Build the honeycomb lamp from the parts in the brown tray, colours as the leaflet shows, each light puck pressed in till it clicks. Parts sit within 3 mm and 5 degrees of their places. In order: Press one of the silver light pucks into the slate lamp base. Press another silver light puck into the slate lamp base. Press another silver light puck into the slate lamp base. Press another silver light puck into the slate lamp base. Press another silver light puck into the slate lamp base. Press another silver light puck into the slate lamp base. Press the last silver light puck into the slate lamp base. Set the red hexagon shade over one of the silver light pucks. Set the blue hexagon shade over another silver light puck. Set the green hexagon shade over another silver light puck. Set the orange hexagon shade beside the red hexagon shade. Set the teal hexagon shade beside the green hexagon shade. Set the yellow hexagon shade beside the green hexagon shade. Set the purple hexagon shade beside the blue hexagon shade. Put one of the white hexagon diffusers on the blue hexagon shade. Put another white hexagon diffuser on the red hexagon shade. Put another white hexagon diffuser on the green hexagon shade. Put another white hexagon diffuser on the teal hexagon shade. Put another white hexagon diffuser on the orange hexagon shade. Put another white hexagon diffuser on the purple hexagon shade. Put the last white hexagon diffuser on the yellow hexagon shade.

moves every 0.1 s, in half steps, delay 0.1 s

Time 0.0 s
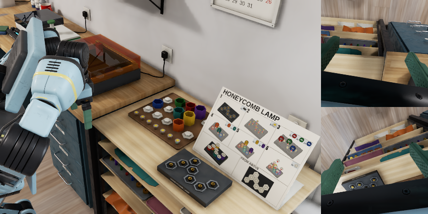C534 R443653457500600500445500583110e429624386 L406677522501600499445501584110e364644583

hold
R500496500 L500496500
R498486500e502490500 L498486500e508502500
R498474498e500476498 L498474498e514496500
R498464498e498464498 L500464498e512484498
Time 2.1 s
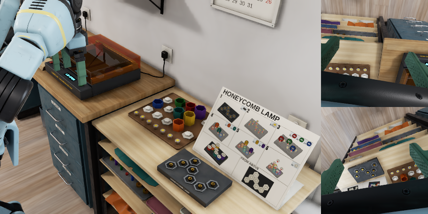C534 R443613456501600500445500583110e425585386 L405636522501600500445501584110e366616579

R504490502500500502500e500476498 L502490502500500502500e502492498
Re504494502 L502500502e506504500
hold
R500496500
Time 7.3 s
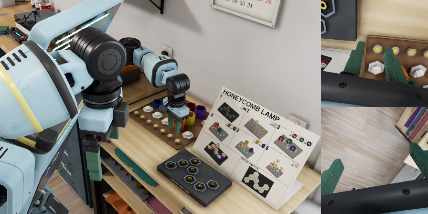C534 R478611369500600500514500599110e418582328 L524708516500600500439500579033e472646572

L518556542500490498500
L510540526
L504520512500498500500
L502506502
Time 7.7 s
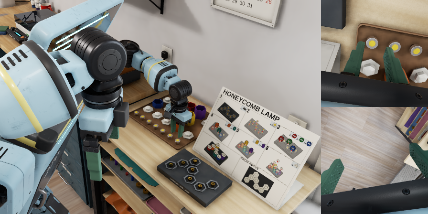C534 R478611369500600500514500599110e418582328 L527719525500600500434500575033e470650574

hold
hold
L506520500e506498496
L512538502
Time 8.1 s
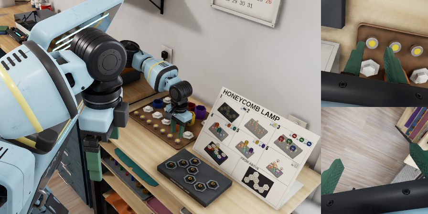C534 R478611369500600500514500599110e418582328 L527719525500600500433500575033e470650574

L510544502
L504540500
L500526500
L500512500
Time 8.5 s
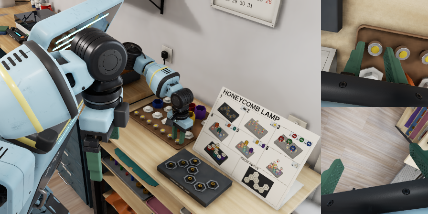C534 R478612369500600500514500599110e418582328 L529728525500600500434500575033e472652572

L500502500
hold
L500500500500500500467
hold
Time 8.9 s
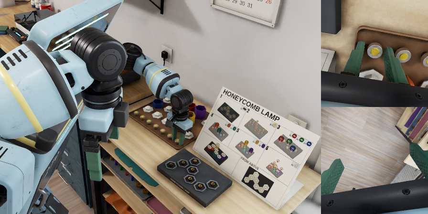C534 R478611369500600500514500599110e418582328 L529729525500600500434500575031e472652572

hold
hold
L500496500
L498476498
L496456490
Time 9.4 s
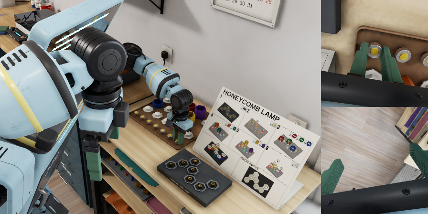C534 R478611369500600500514500599110e418582328 L529729525500600500434500575021e472652572

L482454458
L468462424
L464470402e538488472
L470476396
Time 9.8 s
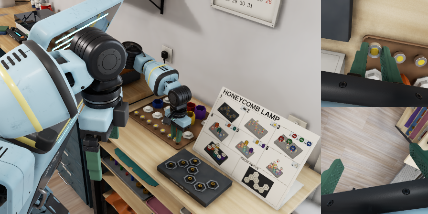C534 R478611369500600500514500599110e418582328 L525720516500600500433500575021e474650571

L482480394
L496482394
L512484392e568494422
L532486398e564492418
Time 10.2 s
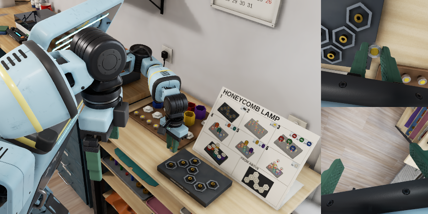C534 R478611369500600500514500599110e418582328 L521715490500600500434500575021e490649556

L554488406e558494414
L568490416
L582492430500500498500
L592498440
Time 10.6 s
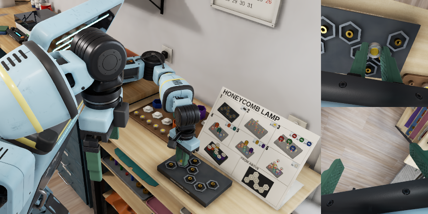C534 R478611369500600500514500599110e418582328 L532712473499600500433499575021e499648541

L598502452
L596506464e522504418
L578512476
L554516486
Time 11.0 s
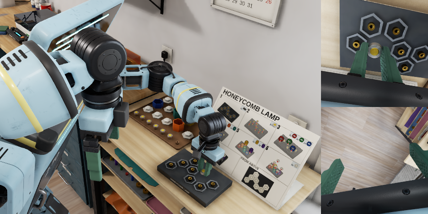C534 R478611369500600500514500599110e418582328 L551713462499600500433499575021e506649522

L526514496
L508504502
hold
hold
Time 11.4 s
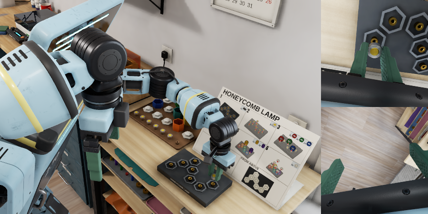C534 R478611369500600500514500599110e418582328 L558715460500600500434500575021e507651516

hold
hold
L502508502
L504514502
L504520500
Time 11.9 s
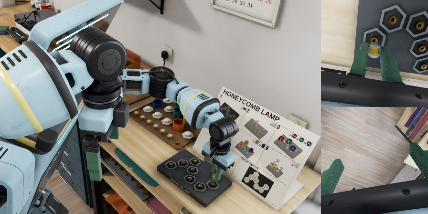C534 R478611369500600500514500599110e418582328 L559716460500600500434500575021e507651516

L502520500
L500520500
L500518500
L500516500
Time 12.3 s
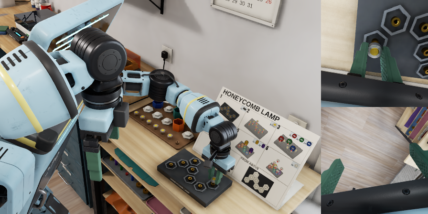C534 R478611369500600500514500599110e418582328 L559721460500600500434500575021e507654515

L500512500
L500516500
L500524500
L500536502
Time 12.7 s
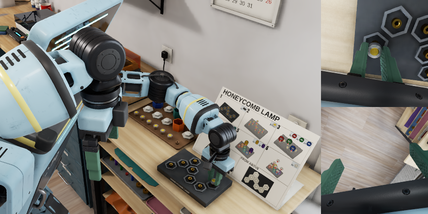C534 R477611369500600500514500599110e418582328 L559722460500600500433500575021e506655515

L500544502
L502544502
hold
L502510500
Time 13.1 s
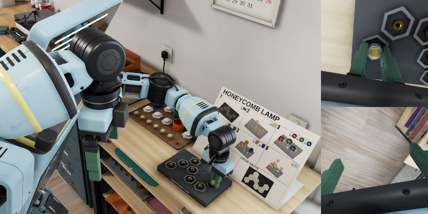C534 R478611369500600500514500599110e418582328 L559725460500600500434500575022e506656514

L502500500
L502498500
hold
hold
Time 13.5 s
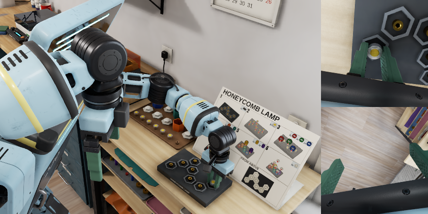C534 R478611369500600500514500599110e418582328 L559725460499600500434499575022e506657515

hold
L502498500500500498511
hold
hold
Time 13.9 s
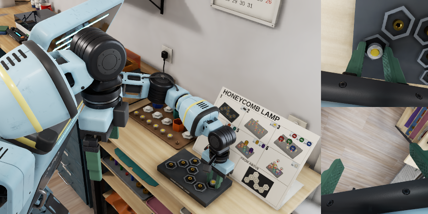C534 R478611369500600500514500599110e418582328 L559724460500600500434500575033e506656515

hold
L498496500
L498478500e502482504
L496458506e500470514
L474458534
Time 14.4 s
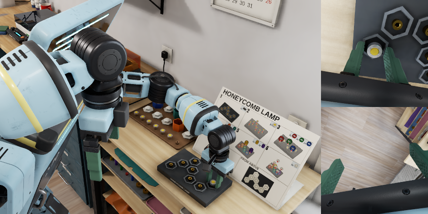C534 R478612369500600500514500599110e418582328 L559722460501600500434500575033e507655515

L450468564
L436482582
L436488586
L440496588e458490598
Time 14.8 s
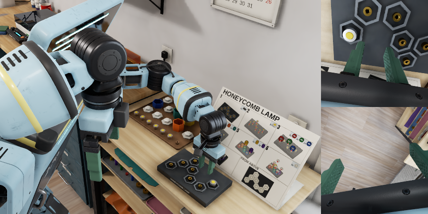C534 R478611369500600500514500599110e418582328 L548715474501600500434501575033e501650537

L442500592e450490596
L444502592
L448502594498500502500
L452504596
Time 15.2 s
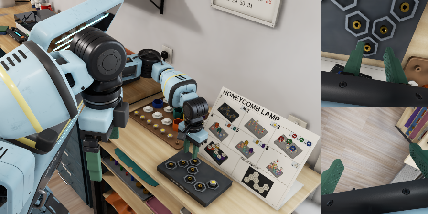C534 R478611369500600500514500599110e418582328 L536715494501600500434501575033e489649557

L456506598
L460510598
L462512598
L468514596
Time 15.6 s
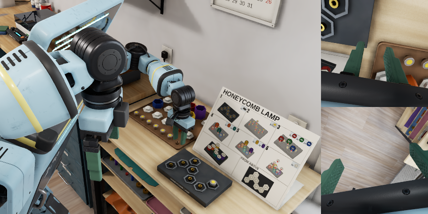C534 R478611369500600500514500599110e418582328 L527716515501600499434501575033e473649572

L472518592
L480522570
L488522546
L494514520
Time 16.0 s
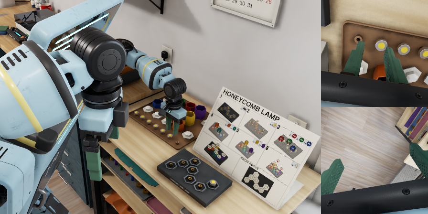C534 R478611369500600500514500599110e418582328 L521720531501600499434501575033e462650578

L498506506
hold
hold
L500514500
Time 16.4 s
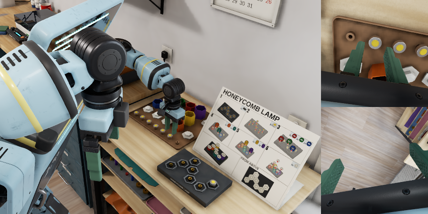C534 R478611369500600500514500599110e418582328 L521721534500600500434501575033e461650579

L500528500e508500496
L500534500
L500528500
L498520500
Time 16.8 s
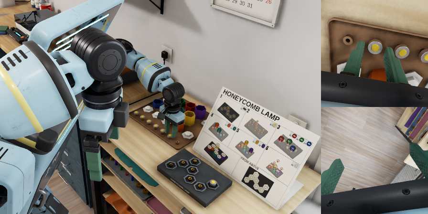C534 R478611369500600500514500599110e418582328 L521727534500600500434500575033e462650579

L500510500
L500504500
hold
L500500500
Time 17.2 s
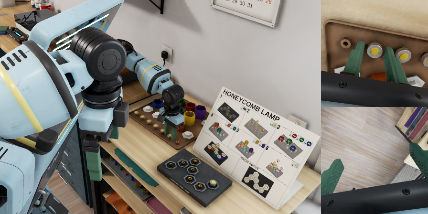C534 R478611369500600500514500599110e418582328 L521729534500600500434501575033e462651579

L500500500500500500467
hold
hold
hold
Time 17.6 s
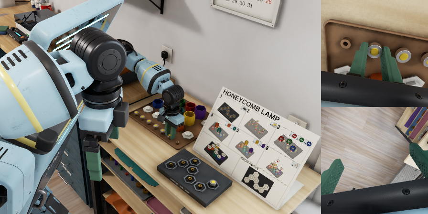C534 R478611369500600500514500599110e418582328 L521729534500600500434501575022e462651579

L500496500
L500478500
L502458494
L508452462
L516460428
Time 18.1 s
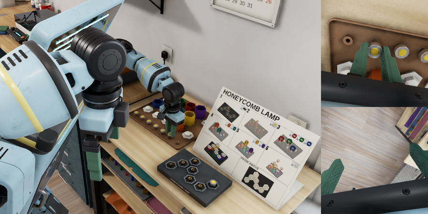C534 R478611369500600500514500599110e418582328 L521724533501600500434501575021e462650579

L524468406
L524478402e572494450
L526482400e572490446
L528484402e572494438
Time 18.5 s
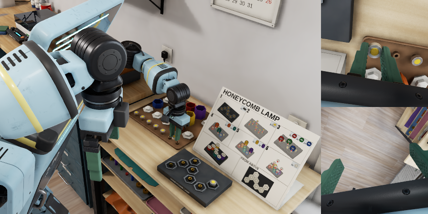C534 R478611369500600500514500599110e418582328 L525717515500600500434500575021e474649571

L530488400e570498432
L532488400
L534492402
L536494402
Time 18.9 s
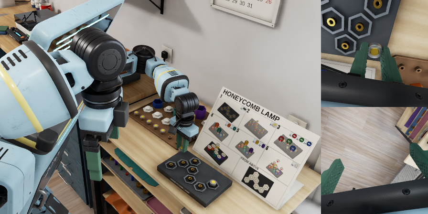C534 R478611369500600500514500599110e418582328 L532714494500600500434500575021e489648557

L538496404
L538498402e546498408
L538502406e538498410
L538506412
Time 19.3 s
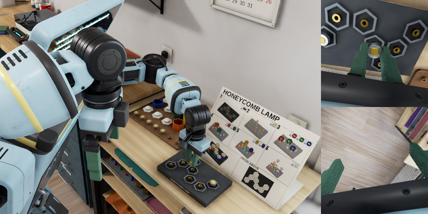C534 R478611369500600500514500599110e418582328 L540714472500600500434500575021e501649538

L530516436
L520516458
L510512482
hold
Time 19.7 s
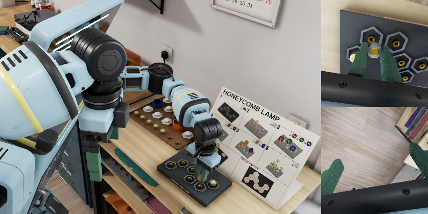C534 R478612369500600500514500599110e418582328 L546716458500600500434500575021e506651522

hold
hold
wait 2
L500506500
L500514498
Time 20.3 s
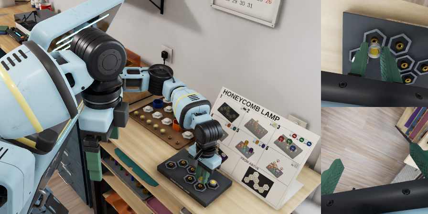C534 R478611369500600500514500599110e418582328 L547717457500600499434501575021e506652522

L500522498
L500522500
L500518500
L502512500
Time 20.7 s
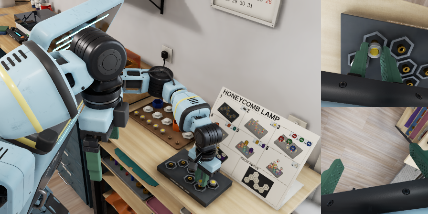C534 R478611369500600500514500599110e418582328 L547721457500600499434500575021e506653521

L500514500
L500520500
L500530500
L500530500
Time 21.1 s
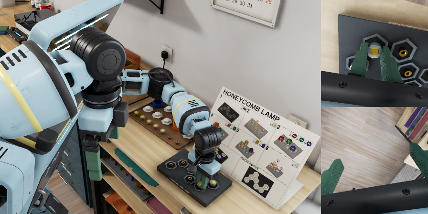C534 R478611369500600500514500599110e418582328 L547723457500600499434501575021e505655521

L500532500
L500528500
L500516500
L500506500e500494500
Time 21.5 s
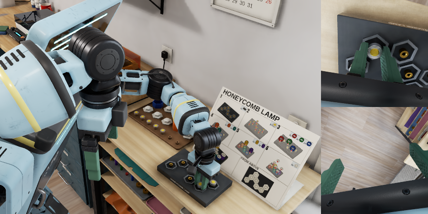C534 R478612369500600500514500599110e418582328 L547724457501600499434501575022e505656521

L500504500
hold
hold
L500504498500500500511
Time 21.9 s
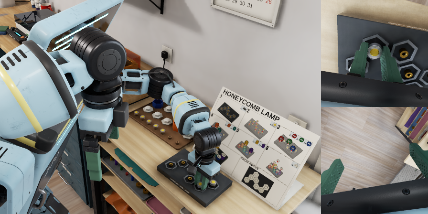C534 R478611369500600500514500599110e418582328 L547724457501600499434501575022e506655521

hold
hold
hold
L500488502
